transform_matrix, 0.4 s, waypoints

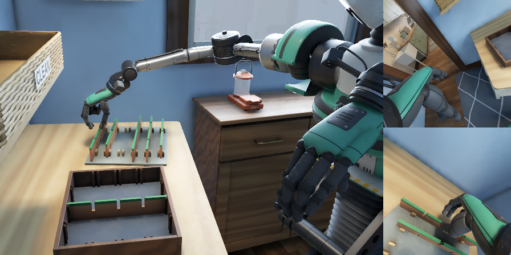R 503 -675 85, 5 -2 -100, 89 -45 5, 18, tips 15 30 124, 24 63 125, 6 63 125, -10 41 66, -21 39 59. L 422 189 292, 0 -1 -100, -100 0 0, 96, tips 15 12 123, 21 -106 124, 4 -106 125, -13 -107 122, -28 -104 102. Camera 800 483 569, -46 -80 -38, -87 49 4
right matrix: 0.449 0.892 0.050 0.503 0.893 -0.449 -0.016 -0.675 0.009 0.052 -0.999 0.085; gripper: 0.018; thumb: 0.015 0.030 0.124; index: 0.024 0.063 0.125; middle: 0.006 0.063 0.125; ring: -0.010 0.041 0.066; little: -0.021 0.039 0.059
left matrix: 0.000 -1.000 -0.004 0.422 -1.000 0.000 -0.009 0.189 0.009 0.004 -1.000 0.292; gripper: 0.096; thumb: 0.015 0.012 0.123; index: 0.021 -0.106 0.124; middle: 0.004 -0.106 0.125; ring: -0.013 -0.107 0.122; little: -0.028 -0.104 0.102

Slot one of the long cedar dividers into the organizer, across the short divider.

right matrix: 0.448 0.892 0.049 0.503 0.894 -0.448 -0.018 -0.674 0.006 0.052 -0.999 0.051; index: 0.024 0.064 0.125; ring: -0.010 0.041 0.065
